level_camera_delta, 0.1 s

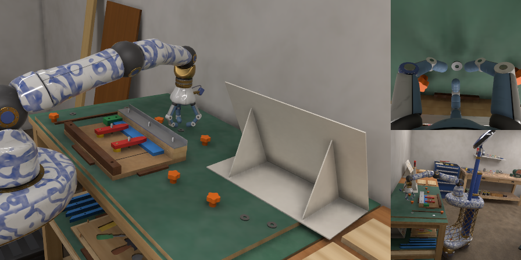R -10 559 1338, 0 100 -2, 26 -2 -96, 36, tips 0 -26 132, 23 13 133, -22 13 133. Base. Camera 593, 3 39 92, 100 -8 0

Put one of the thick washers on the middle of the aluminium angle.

R500515500500500500501t500500500i500500500m500500500
